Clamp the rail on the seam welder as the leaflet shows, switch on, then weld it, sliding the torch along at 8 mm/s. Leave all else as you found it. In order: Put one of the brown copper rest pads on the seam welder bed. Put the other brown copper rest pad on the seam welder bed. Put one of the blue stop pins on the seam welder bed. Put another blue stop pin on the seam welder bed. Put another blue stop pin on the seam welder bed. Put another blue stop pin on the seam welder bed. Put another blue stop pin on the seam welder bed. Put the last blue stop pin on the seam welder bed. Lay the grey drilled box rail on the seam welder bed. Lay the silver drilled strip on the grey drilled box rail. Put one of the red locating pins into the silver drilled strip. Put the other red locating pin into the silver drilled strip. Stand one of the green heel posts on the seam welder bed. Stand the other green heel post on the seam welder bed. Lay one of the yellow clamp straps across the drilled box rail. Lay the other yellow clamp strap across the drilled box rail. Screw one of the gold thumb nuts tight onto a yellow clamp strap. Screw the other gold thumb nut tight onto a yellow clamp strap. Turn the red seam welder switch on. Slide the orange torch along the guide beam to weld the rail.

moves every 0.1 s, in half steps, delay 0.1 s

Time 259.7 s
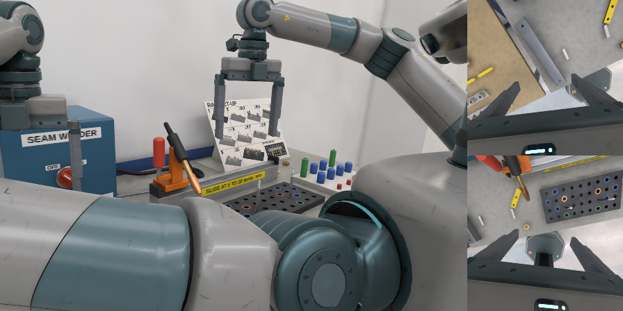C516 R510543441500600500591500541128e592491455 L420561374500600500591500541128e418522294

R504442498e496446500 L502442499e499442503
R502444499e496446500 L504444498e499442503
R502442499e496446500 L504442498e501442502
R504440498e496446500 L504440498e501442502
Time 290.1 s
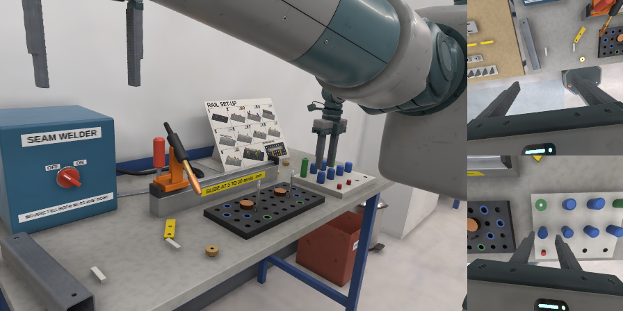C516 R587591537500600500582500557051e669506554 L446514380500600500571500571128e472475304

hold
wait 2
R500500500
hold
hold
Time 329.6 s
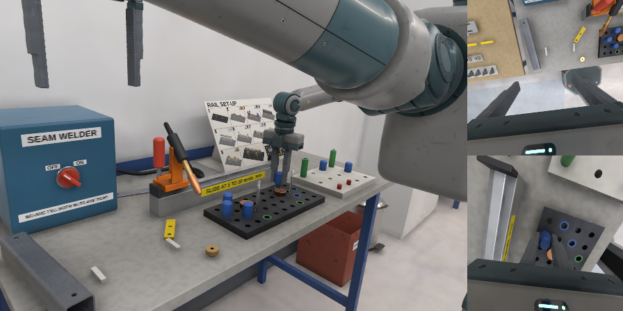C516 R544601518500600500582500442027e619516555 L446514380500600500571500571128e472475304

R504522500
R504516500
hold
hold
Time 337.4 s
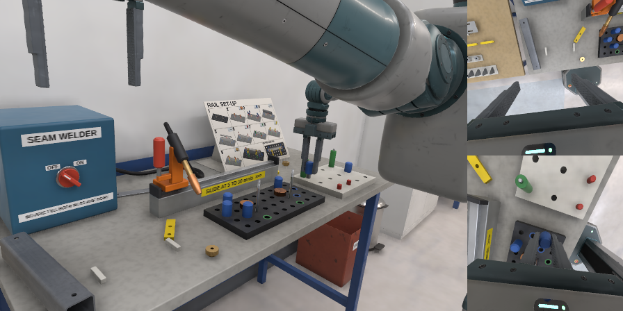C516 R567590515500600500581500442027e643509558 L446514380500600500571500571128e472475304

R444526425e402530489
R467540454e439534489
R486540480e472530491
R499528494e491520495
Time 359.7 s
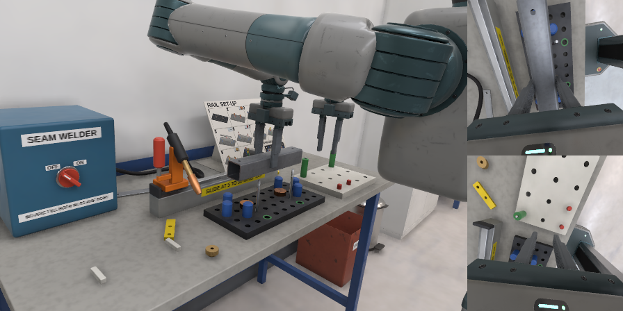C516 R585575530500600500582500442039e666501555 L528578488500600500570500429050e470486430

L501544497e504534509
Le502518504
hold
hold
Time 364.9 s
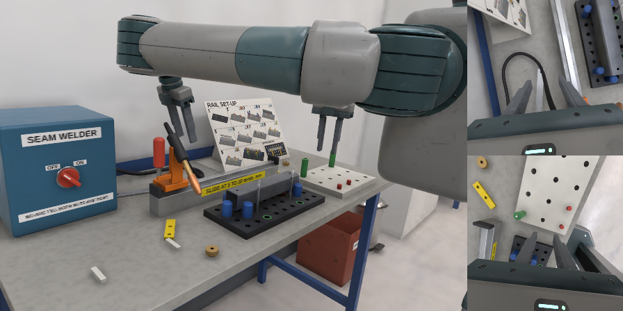C516 R585575530500600500581500442039e667501555 L463566515522595523567502426066e459498413

L423516565493464523500
L429538551491466524500
L428556534494474520500
L428566516498484514500
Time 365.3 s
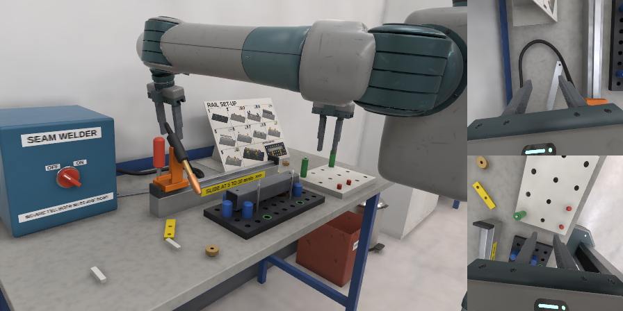C516 R585575530500600500582500442039e666500555 L450569525508597522579507439066e467497427

L432570501500494509500
L440568491503502505500
L449564482504508503500
L458560478503514501500
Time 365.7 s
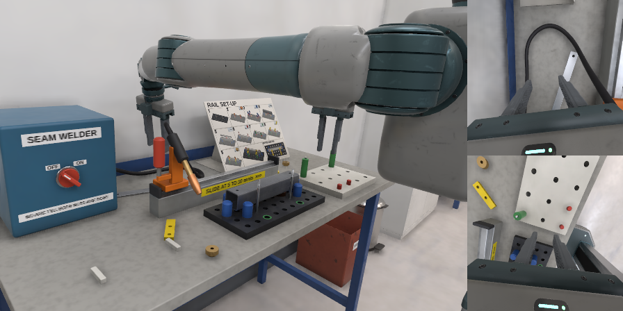C516 R585575530500600500582500442039e666500555 L439580526504598522580510441066e472504434

L467558472502518499500
L477556466499520498500
L486554462496522497500
L497552457496524495500
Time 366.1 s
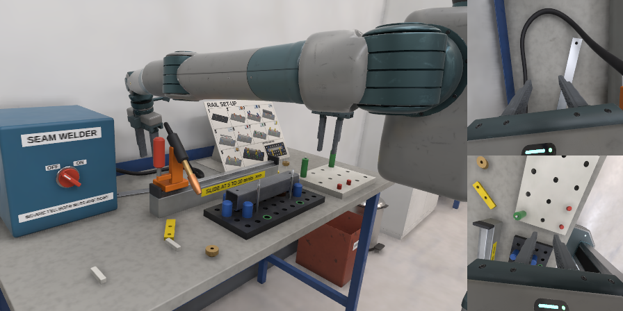C516 R585575530500600500582500442039e666500555 L433590523507597522574510433066e475512436

L508548456494526496500
L516542455492526497500
L522536454493524499500
L529530453493522499500
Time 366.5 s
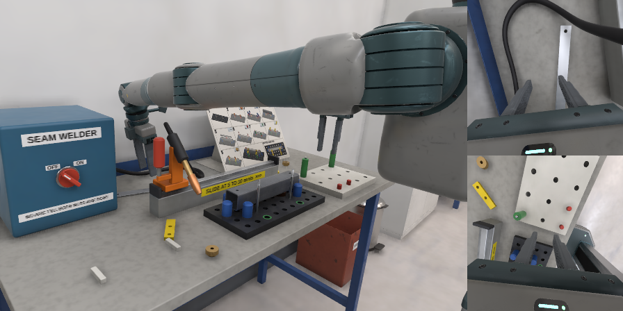C516 R585575530500600500581500442039e666500555 L434599516512598516562505422066e479518440

L532528451493522499500
L535522457492522497500e477506471
L532518465492520497500e491504486
L525510477e500502496
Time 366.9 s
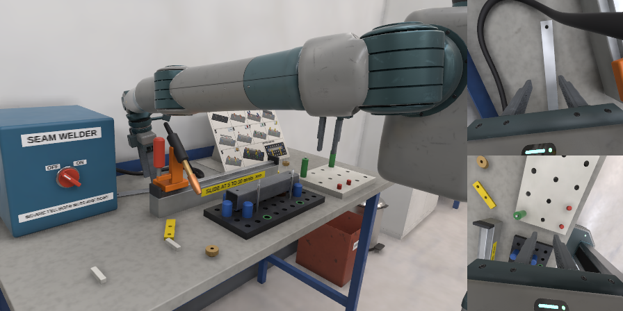C516 R585575530500600500582500442039e666500555 L439604510515598510552501415066e471519430

hold
hold
hold
hold
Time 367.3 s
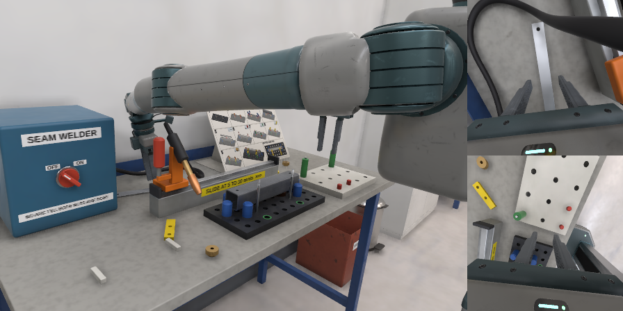C516 R585575530500600500581500442039e667500555 L440605508515598509550500413066e471519429

hold
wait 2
L505496496
hold
hold
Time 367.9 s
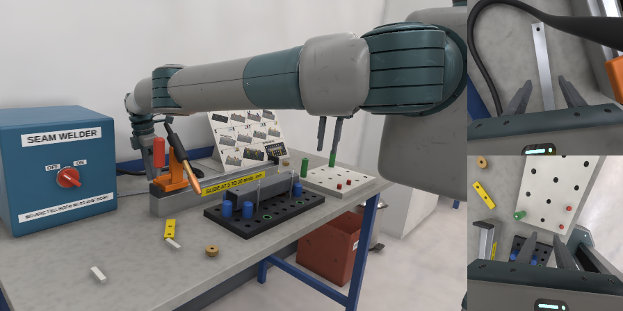C516 R585575530500600500581500442039e666500555 L441605509515598509550500413066e471519429

hold
L505510496501500502480
L505522496
L506532495
L505528497
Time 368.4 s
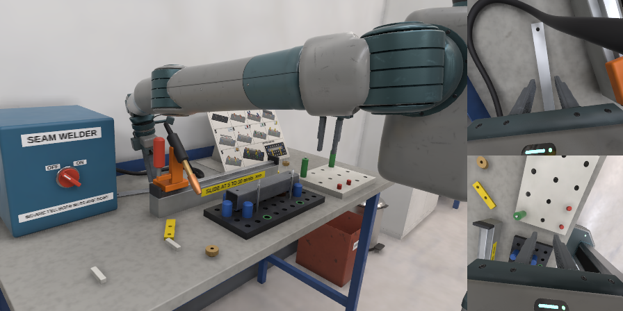C516 R585575530500600500581500442039e666500555 L441606508515599509550500413046e470520429

L505518497
hold
L502502495
hold
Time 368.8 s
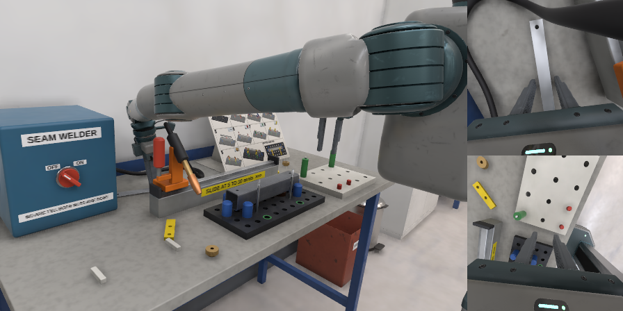C516 R585575530500600500581500442039e666500555 L441610509515599509550500413046e472522430

hold
hold
L502496495500500500460
L502496495500500500460
L503496496500500500460
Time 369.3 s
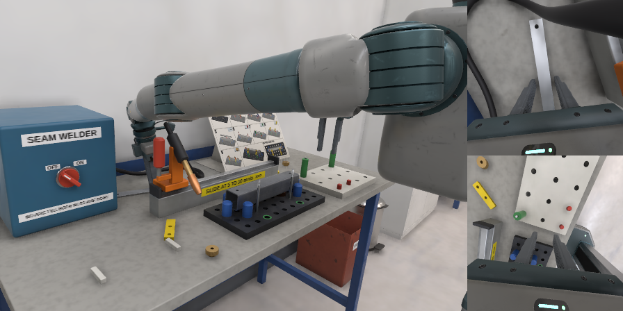C516 R585575530500600500581500442039e666500555 L441610509515599509550500413030e472522430

L501496497500500500490
L501494497502500499490
L501482497502500499490
L502470495
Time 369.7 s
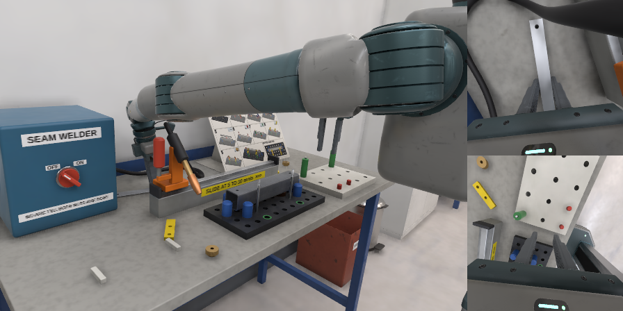C516 R585575530500600500581500442039e666500555 L441610509515599508550500413029e472522431

L502468495
hold
L505488496
L503492496
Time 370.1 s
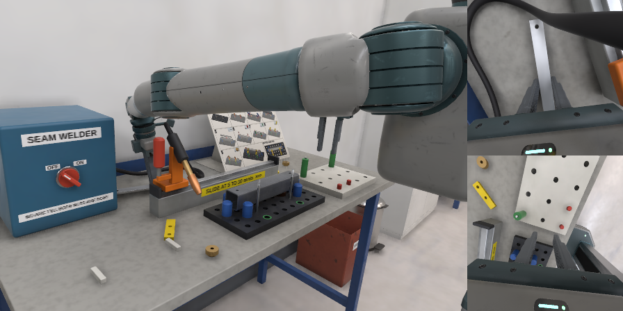C516 R585575530500600500582500442039e667500555 L441607509515598509550500413029e470520429

hold
hold
L487496506503496505500
L472498516506490508500
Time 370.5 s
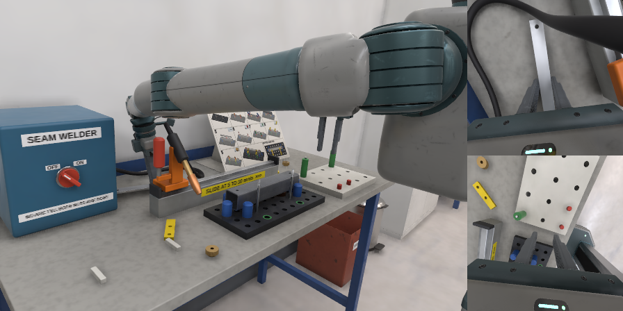C516 R585575530500600500581500442039e667500555 L441607509515598509550500413029e470520429

L461496525510486511500
L456494528510482513500
L454484533512480512500
L457474536512476512500
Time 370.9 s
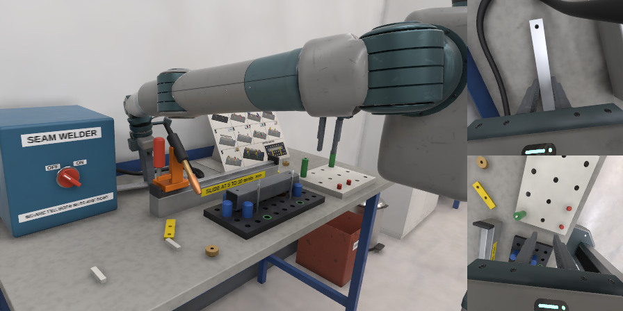C516 R585575530500600500581500442039e667500555 L435607513508599514557507418029e473521432

L466458536511476510500
L480442536510474506500
L498426532510476502500
L516416528508480498500
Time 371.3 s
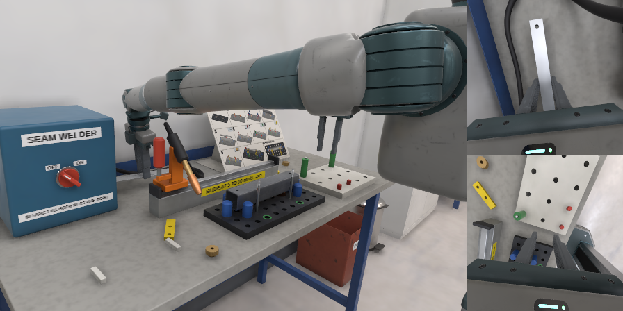C516 R585575530500600500582500442039e666500555 L429601520501598521567515427029e477519437

L536410525506484495500e477446484
L551408524506488493500e482444491
L569410529e490444498
L583414536504498494500e499450503
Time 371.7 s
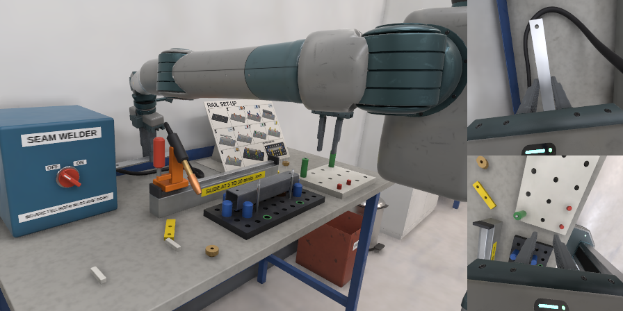C516 R585575530500600500582500442039e667500555 L434587526501597524574516435029e473511434

L598422544505504496500e507456510
L609432548505506497500e511462519
Re492500502 L617444546505510502500e517466521
L623452541504514505500
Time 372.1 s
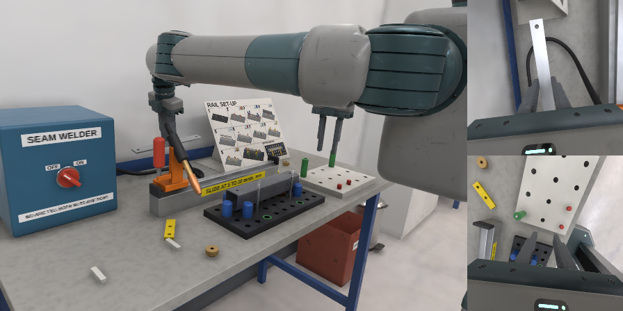C516 R585575530500600500581500442039e667500555 L450575534503596526573516434029e472502434

L629458530503516505500
L632458517500516504500
L631458496495512504500e514458511
L630456476494510505500e510452506
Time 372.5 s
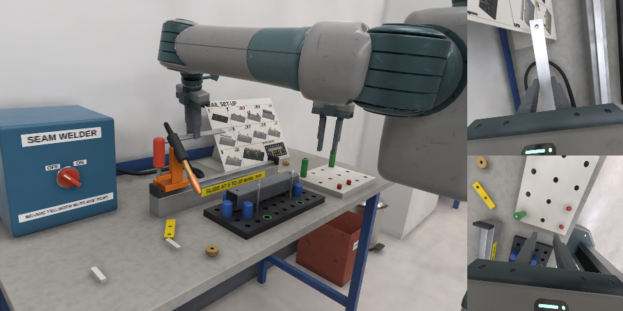C516 R585575530500600500581500442039e666500555 L471569539502596527567519428029e474496435

L625460452491508504500e503450496
L619466435490506502500e498454490
L614474417488502499500e492462484
L608484407489500496500e488470479
